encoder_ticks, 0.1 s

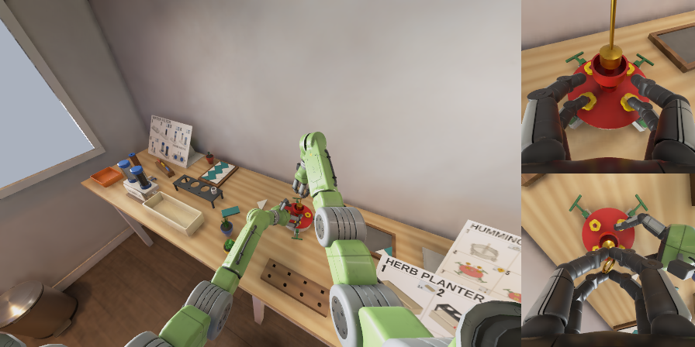R joints 2 37 50 20 127 138 1, 651 -221 205, -1 -1 -100, -56 83 0, 0, tips 18 -5 146, 18 8 146, -18 7 146, -18 -6 146. L joints -26 15 24 54 51 -52 58, 633 -189 78, 48 -70 -53, -83 -56 0, 60, tips 18 38 147, 18 -38 147, -18 -38 147, -18 39 146. Torso joints 802. Base. Camera 116 -4 778, 76 -4 -64, -5 -100 0
2072,2466,2620,2279,3496,3614,2065,0,18,-5,146,18,8,146,-18,7,146,-18,-6,146,1752,2215,2318,2661,2624,1459,2711,60,18,38,147,18,-38,147,-18,-38,147,-18,39,146,802,0,0,2048

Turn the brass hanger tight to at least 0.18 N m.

2073,2469,2587,2326,3479,3639,2240,0,18,-3,145,18,5,144,-18,4,144,-18,-3,145,1752,2224,2305,2647,2625,1466,2699,60,18,38,147,18,-38,147,-18,-46,147,-18,41,147,801,0,0,2048
